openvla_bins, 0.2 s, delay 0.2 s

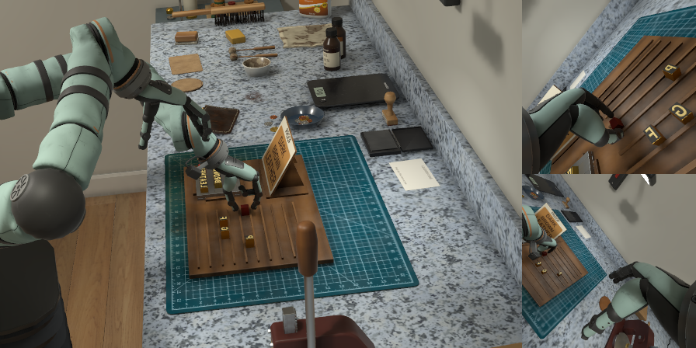R -140 -58 1399, 6 87 49, 96 -19 20, 81, tips 13 -10 103, 18 89 104, 3 90 105. L -33 64 1762, 6 87 49, -99 11 -8, 13, tips 12 -21 104, 13 -57 105, 6 -37 62. Base. Camera 952, -6 -87 -49

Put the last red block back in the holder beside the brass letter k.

128 128 128 128 128 128 255 128 128 128 128 128 128 128 128 128 128 128 128 128 128 128 17 128 126 128 128 130 128 128 128 128 128 128 128
